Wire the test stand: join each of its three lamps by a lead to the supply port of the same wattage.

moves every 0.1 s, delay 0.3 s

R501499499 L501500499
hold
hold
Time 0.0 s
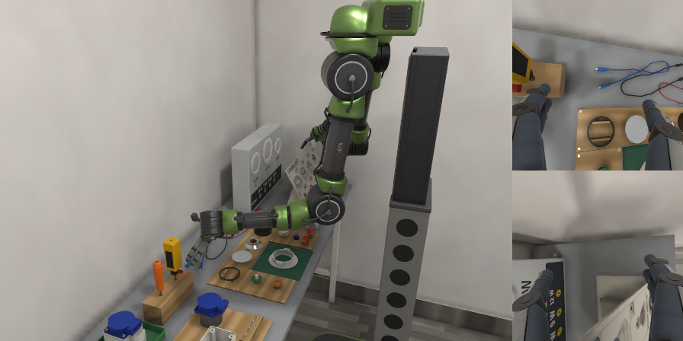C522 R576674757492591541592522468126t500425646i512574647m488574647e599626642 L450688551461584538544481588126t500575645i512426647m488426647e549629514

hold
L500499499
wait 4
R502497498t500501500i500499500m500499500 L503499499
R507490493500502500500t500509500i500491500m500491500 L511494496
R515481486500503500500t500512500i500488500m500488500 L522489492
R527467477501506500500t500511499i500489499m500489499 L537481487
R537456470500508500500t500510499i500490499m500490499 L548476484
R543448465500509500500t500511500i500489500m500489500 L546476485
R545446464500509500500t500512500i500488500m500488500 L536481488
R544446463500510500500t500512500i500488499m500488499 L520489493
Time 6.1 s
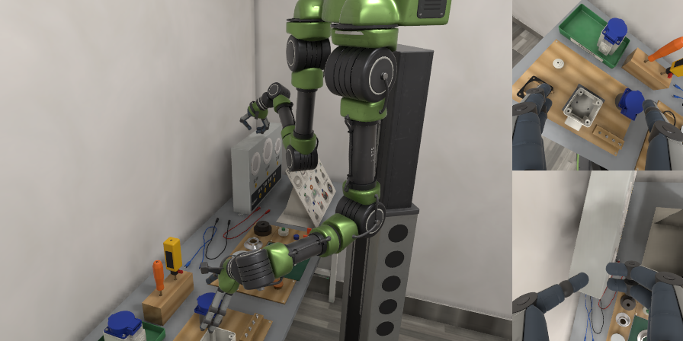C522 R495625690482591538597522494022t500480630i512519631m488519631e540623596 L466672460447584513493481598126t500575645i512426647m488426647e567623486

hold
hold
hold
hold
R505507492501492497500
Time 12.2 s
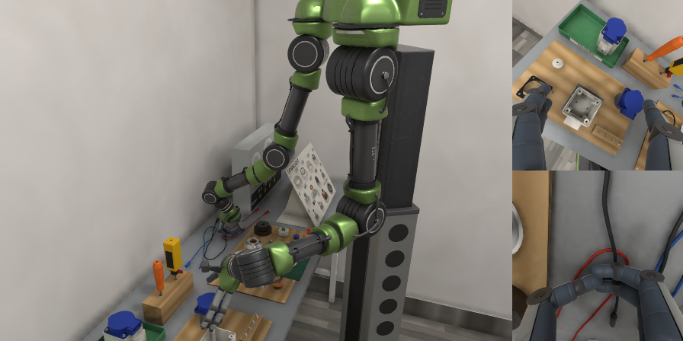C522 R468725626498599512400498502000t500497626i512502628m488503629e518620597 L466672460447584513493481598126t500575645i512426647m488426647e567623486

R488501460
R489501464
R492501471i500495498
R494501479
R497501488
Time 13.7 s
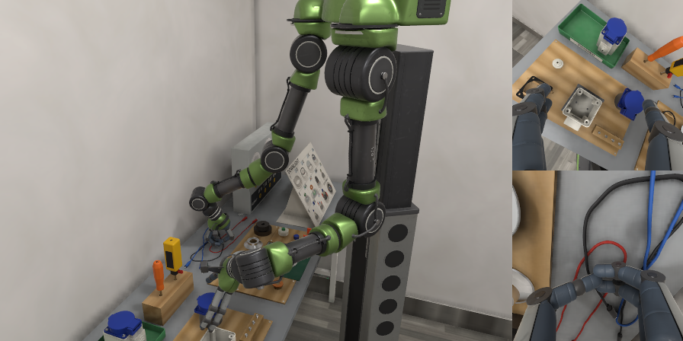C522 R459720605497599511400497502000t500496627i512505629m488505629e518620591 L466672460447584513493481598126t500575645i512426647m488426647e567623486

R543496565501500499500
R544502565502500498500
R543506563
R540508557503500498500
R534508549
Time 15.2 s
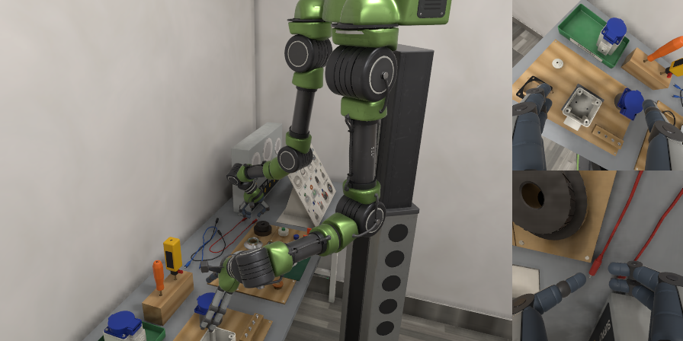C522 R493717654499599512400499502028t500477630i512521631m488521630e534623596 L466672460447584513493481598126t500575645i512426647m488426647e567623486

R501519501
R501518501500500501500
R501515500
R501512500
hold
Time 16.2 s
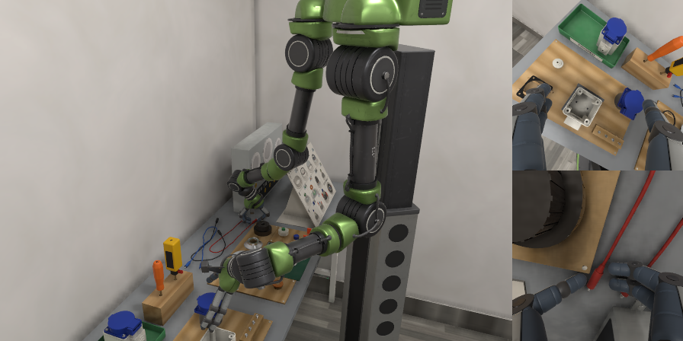C522 R493725655498599513400498502027t500477628i512521630m488521630e530622599 L466672460447584513493481598126t500575645i512426647m488426647e567623486

Rt500503501i500496500m500495500
Rt500503501i500496500m500495500
Rt500503501i500496500m500495500
Rt500503501i500496500m500495500
Rt500503501i500496501m500495500
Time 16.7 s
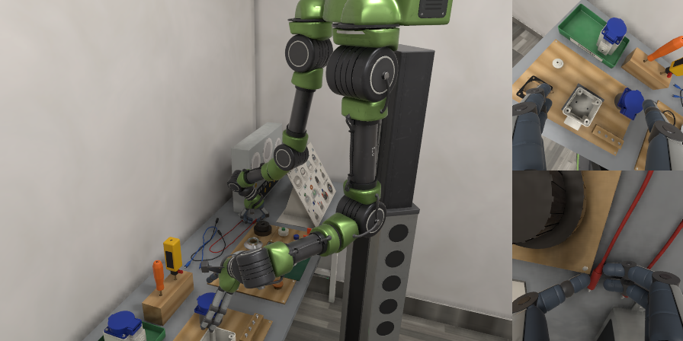C522 R494725654499599513400498502015t500482628i512515630m488513630e530622599 L466672460447584513493481598126t500575645i512426647m488426647e567623486

Rt500503501i500501501m500495500
Rt500500501i500499500m500499499
Rt500504498i500497498m500498498
Rt500507496i500494497m500495496
Rt500509495i500493496m500494496
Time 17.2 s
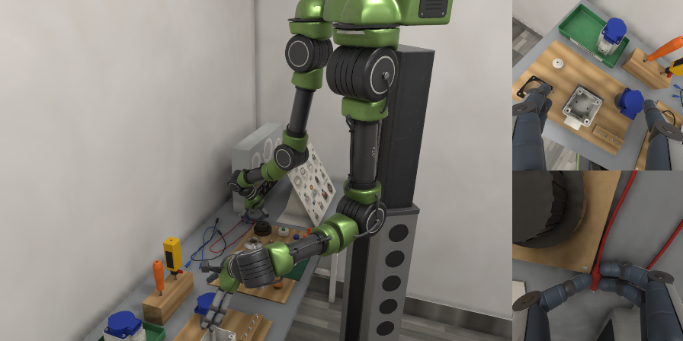C522 R494725654499599513400498502007t500485628i512511630m488507631e530622599 L466672460447584513493481598126t500575645i512426647m488426647e567623486

R500500499t500508496i500494497
R500495499i500495498
R500490499t500507497m500494497
R501485499
R501482499t500504499i500496499m500496498
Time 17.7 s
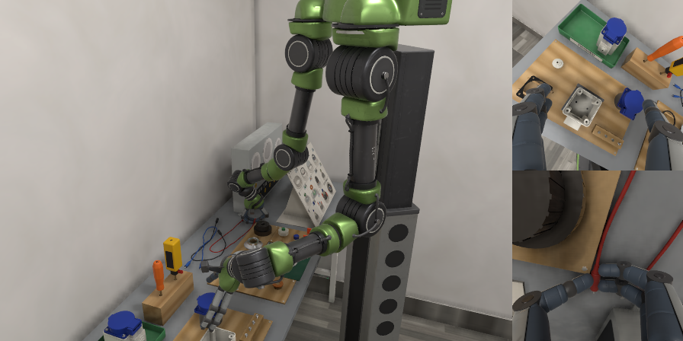C522 R494725655498599512400498502005t500486627i512509629m488507630e530622599 L466672460447584513493481598126t500575645i512426647m488426647e567623486

R501480500
R501483500i500496498
Rt500505498i500495497m500495497
R501495500
hold
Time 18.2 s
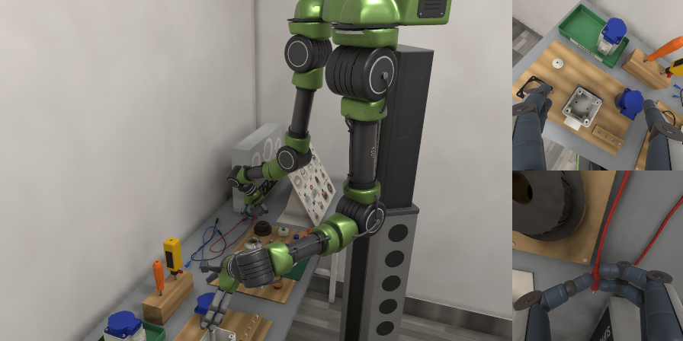C522 R493719654498599513400498502005t500486628i512510630m488507630e533622597 L466672460447584513493481598126t500575645i512426647m488426647e567623486

hold
hold
R503492504504502503500
R506483509509504508500
R512476518516508516500
R518472526521509522500
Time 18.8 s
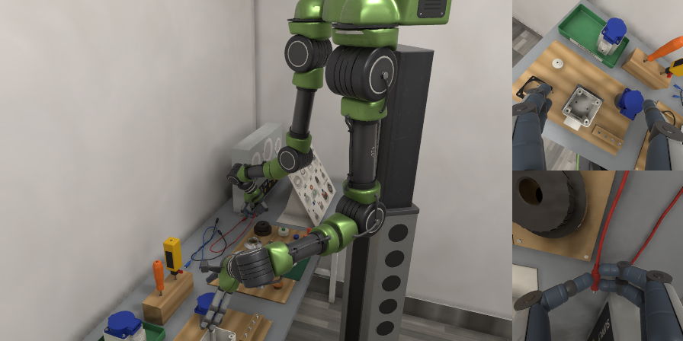C522 R493717654498599512400498502005t500486628i512510630m488507630e534623596 L466672460447584513493481598126t500575645i512426647m488426647e567623486

R524471535524506524500m500494497
R527471541524500520500t500507497i500494497
R528475544518488508500t500507496m500493496
R527480544511478496500t500508496i500493496m500492496
R524486540505470485500
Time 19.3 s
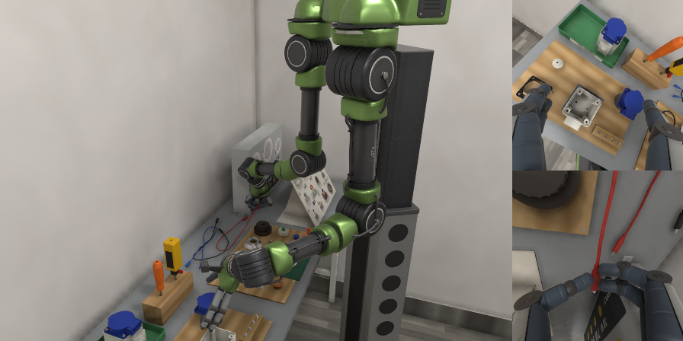C522 R498708663480592534403476508005t500486628i512510630m488507630e546623584 L466672460447584513493481598126t500575645i512426647m488426647e567623486

R520491535501466480500
R515495530498464479500
R511497529497464481500
R508500529496463483500
R506502532495463484500
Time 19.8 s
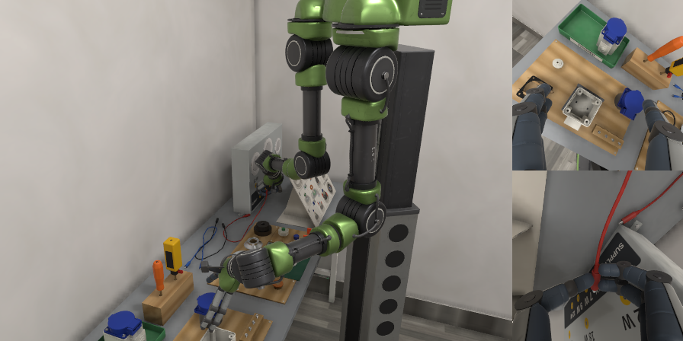C522 R508700680471587540405479475004t500487628i512509630m488507631e546623580 L466672460447584513493481598126t500575645i512426647m488426647e567623486

R506508538494463484500
R508514542493463484500
R511522544494464486500
R513527543496465489500
R513528538498470492500
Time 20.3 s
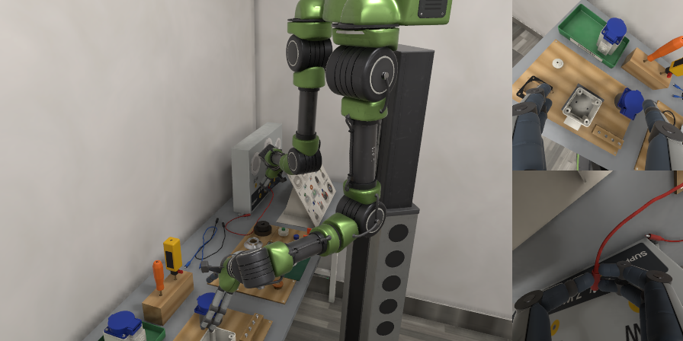C522 R512701692478596519429497430004t500487628i512509630m488507631e541623592 L466672460447584513493481598126t500575645i512426647m488426647e567623486

R511524531499476495500
R506518522500482497500
R502513516500488499500
R499507509500493499500
R497503505t500504498i500495497m500494496
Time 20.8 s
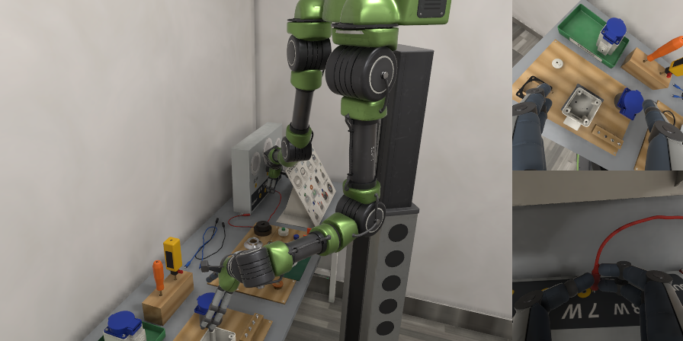C522 R517711709488599504469500405004t500487628i512509630m488507631e536620614 L466672461447584513493481598126t500575645i512426647m488426647e567623486

hold
hold
Rt500505498
hold
hold
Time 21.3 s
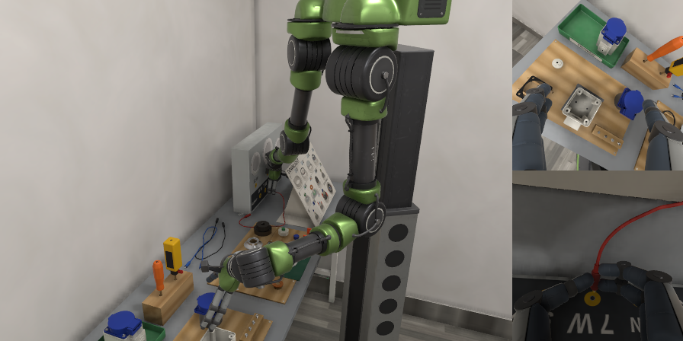C522 R516715714489599502480500402005t500487628i512509630m488507631e535617622 L466672461447584513493481598126t500575645i512426647m488426647e567623486

R499498501
R498497502
R496497503
R495498502
R494499502
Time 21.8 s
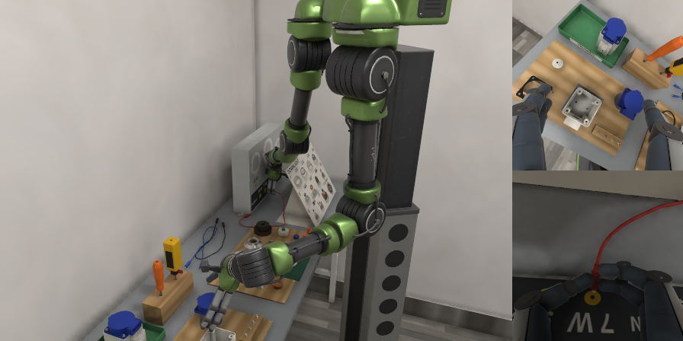C522 R516715714489599502480500402005t500486628i512509630m488507631e535617622 L466672461447584513493481598126t500575645i512426647m488426647e567623486

R495499501
R495499501
R496498501
R497498501
Rt500506497i500494497m500493496
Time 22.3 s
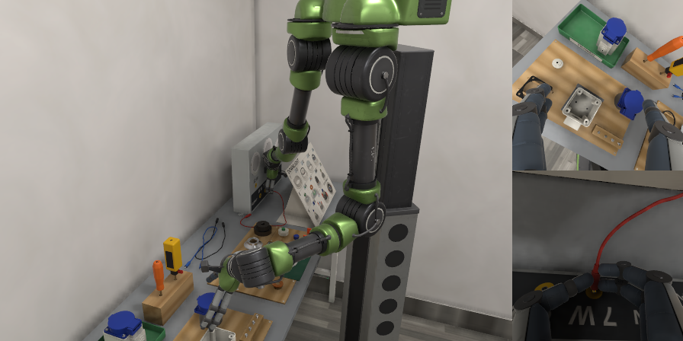C522 R514715715489599502480500402005t500486628i512509630m488507631e534616624 L466672461447584513493481598126t500575645i512426647m488426647e567623486

Rt500507497m500493495
Rt500508496i500493496m500492495
hold
hold
R497499501t500509495i500491496m500490494
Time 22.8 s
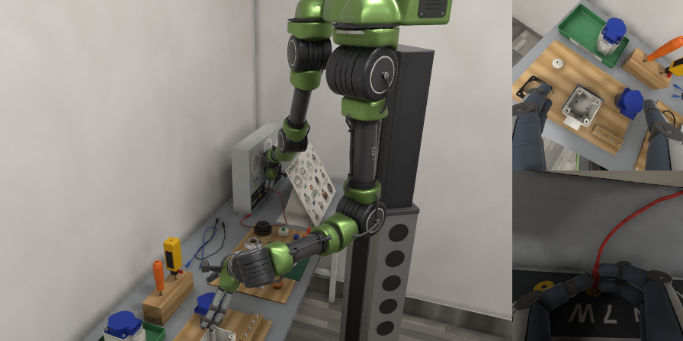C522 R513714715489599502480500402004t500487628i512509630m488507631e533616625 L466672461447584513493481598126t500575645i512426647m488426647e567623486

R495498502t500514491i500488493m500486491
R493498502t500515490i500487492m500486490
R492498503m500485490
R491498503t500514492i500486492m500485489
R491498503
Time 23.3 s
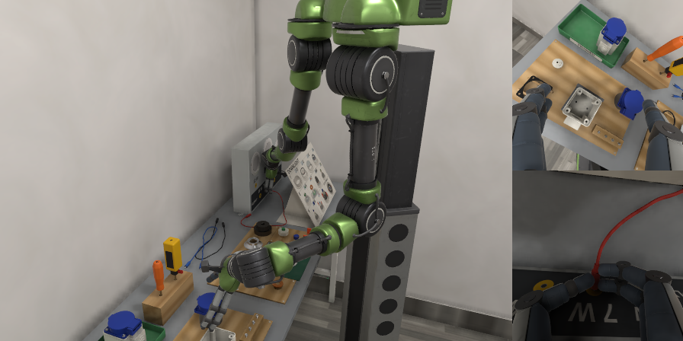C522 R513714716489599502479500402003t500488627i512509630m488507631e533615625 L466672460447584513493481598126t500575645i512426647m488426647e567623486

R492498503
hold
hold
hold
Rt500515490i500487492m500486490
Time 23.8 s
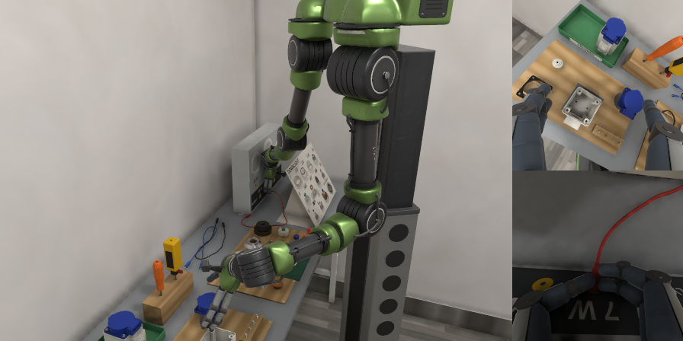C522 R512715716489599502479499402003t500488627i512509630m488507631e532615626 L467672461447584513493481598126t500575645i512426647m488426647e567623486

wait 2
R497497501
R501497499
R502498499
Rt500511493i500490494m500489493
R501498498t500504498i500496498m500496498
Rt500499500i500501500m500501500
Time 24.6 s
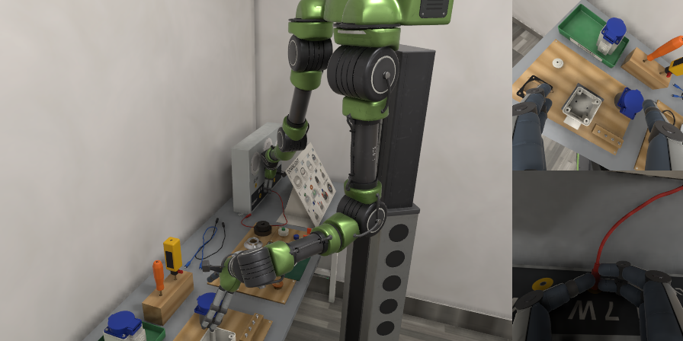C522 R512715716489599502479499402003t500488627i512509630m488507631e532615626 L467672461447584513493481598126t500575645i512426647m488426647e567623486

Rt500498500i500502500m500502500
Rt500497500i500503500m500504500
Rt500496500i500504500m500505500
Rt500491501i500508500m500511499
Rt500493502
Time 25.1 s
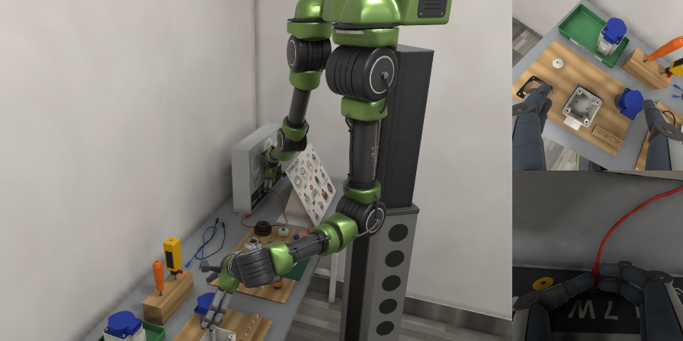C522 R512714716489599502480500402006t500486627i512511631m488508631e533615625 L466672460447584513493481598126t500575645i512426647m488426647e567623486

Rt500498502
hold
hold
hold
R504492491500499500500
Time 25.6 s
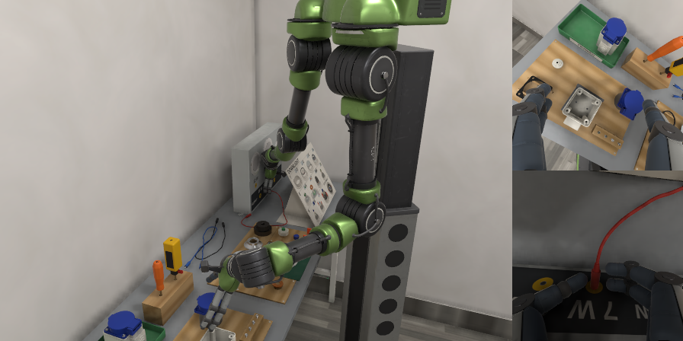C522 R512714716489599502480500402023t500478629i512518631m488519630e533615625 L466672461447584513493481598126t500575645i512426647m488426647e567623486

R507486479499497500500
R506481460497493499500
R501481443495489498500
R495485432494486498500
R491489428494485498500
R487494427495484499500
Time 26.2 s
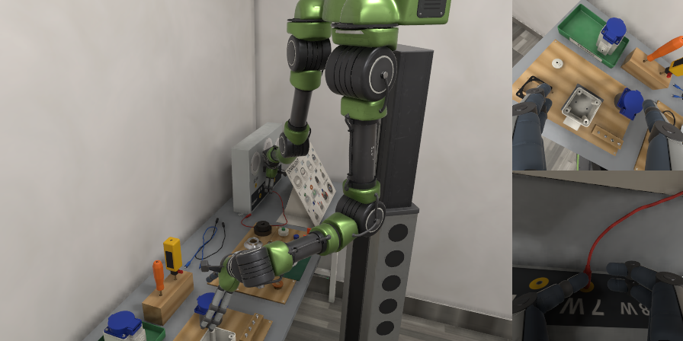C522 R513711711490599501483499402022t500480629i512519631m488520631e535619617 L466672461447584513493481598126t500575645i512426647m488426647e567623486

R485497427495483500500
R484500428496481501500
R482501429497480501500
R479503429497478502500
R476504430498477502500
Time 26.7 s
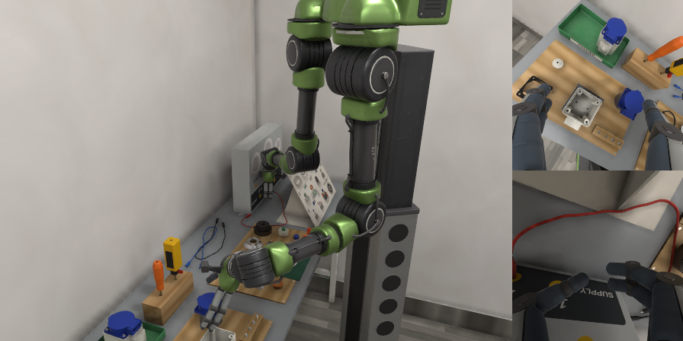C522 R509707681493599492504492400022t500480629i512519631m488520631e541623591 L466672460447584513493481598126t500575645i512426647m488426647e567623486

R472505432498476503500
R469505434498475503500
R465505436497474503500
R462505437497473502500
R460504438497473503500
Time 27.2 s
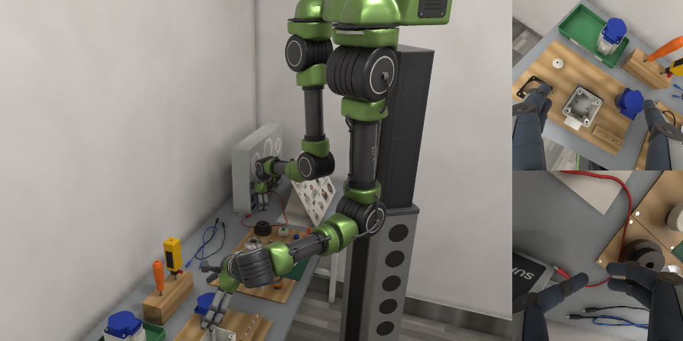C522 R498708652495599487535489407022t500480629i512519631m488520631e551622574 L466672460447584513493481598126t500575645i512426647m488426647e567623486

R458503439498473503500
R458502438498474504500
R458502438499474504500
R459502437500474504500
R459502437501474504500
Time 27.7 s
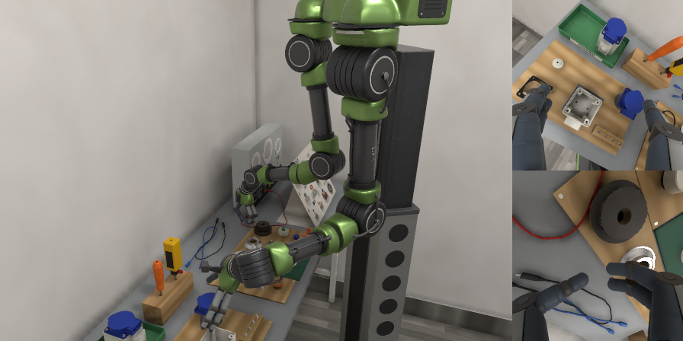C522 R482710625499598483568488427022t500480629i512519631m488520631e560621576 L466672460447584513493481598126t500575645i512426647m488426647e567623486

R459503437501475504500
R458503437501475504500
R458505438501475504500
R459506441501476504500
R464507448501478504500
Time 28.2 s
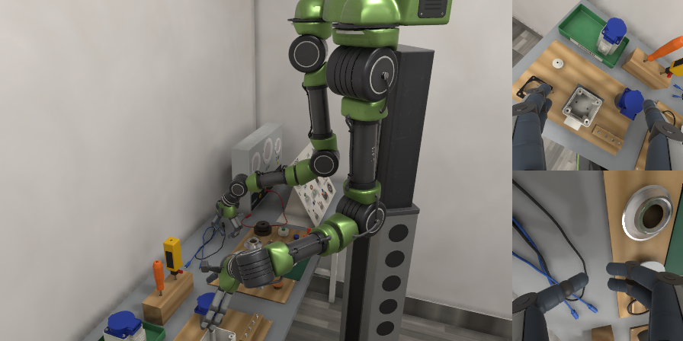C522 R465711600501599484590492458022t500480629i512519631m488520631e558622585 L466672460447584513493481598126t500575645i512426647m488426647e567623486

R469507456501482503500
R477507467501486502500
R483508476501490501500
R491507486500494501500
R495506494
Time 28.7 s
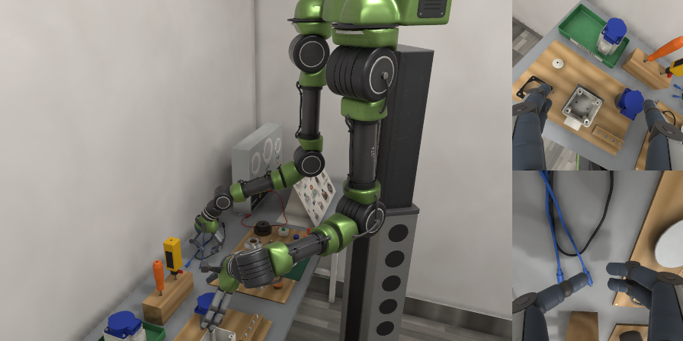C522 R448714577501599488599497490022t500480629i512519631m488520631e544623589 L466672460447584513493481598126t500575645i512426647m488426647e567623486

hold
R500501500
hold
R501500500
hold
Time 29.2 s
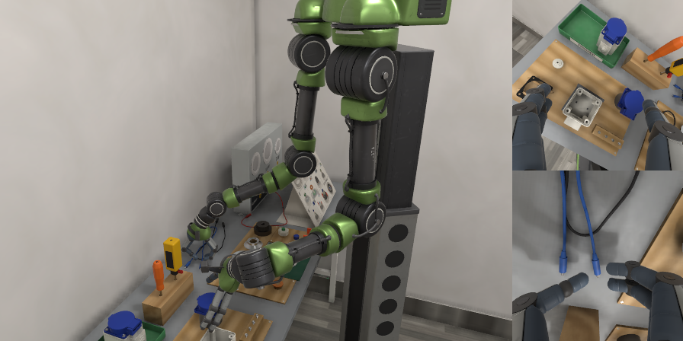C522 R443717571501599488600498499022t500480629i512519631m488520631e537623588 L466672460447584513493481598126t500575645i512426647m488426647e567623486

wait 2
R499506500
R498513500
R498517500
R500517500499500500500
R501515500
R501512501
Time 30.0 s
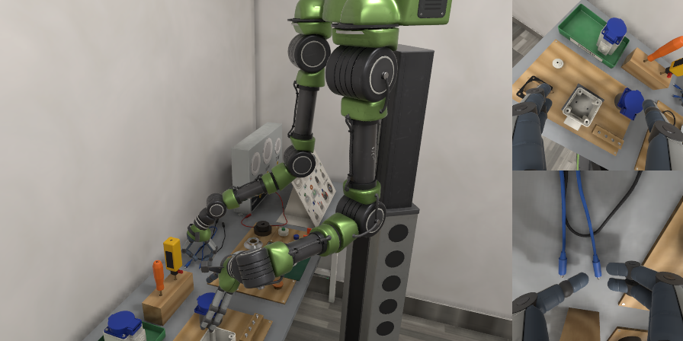C522 R443719571501599488600499499022t500480629i512519631m488520631e536623588 L466672460447584513493481598126t500575645i512426647m488426647e567623486

R501508501
hold
Rt500499501
Rt500503501i500496500m500496500
Rt500504501i500495500m500495500
